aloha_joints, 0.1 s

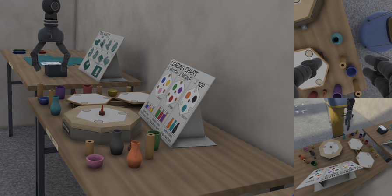R joints 104 27 -117 137 -67 -5 36, 486 -85 207, -1 0 -100, -94 35 1, 88, tips 0 -56 177, 15 54 178, -15 54 178. Torso joints 760. Base. Camera 152 -1707 507, 44 86 -25, 90 -43 7
[1.817, 0.475, -2.034, 2.383, -1.176, -0.088, 0.627, 0.58, 0.000, -0.056, 0.177, 0.015, 0.054, 0.178, -0.015, 0.054, 0.178, 0.760, 0.000, 0.000, 0.000]

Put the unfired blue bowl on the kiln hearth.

[1.761, 0.374, -2.044, 2.331, -1.155, -0.138, 0.673, 0.58, 0.000, -0.057, 0.177, 0.015, 0.054, 0.178, -0.015, 0.054, 0.178, 0.760, 0.000, 0.000, 0.000]
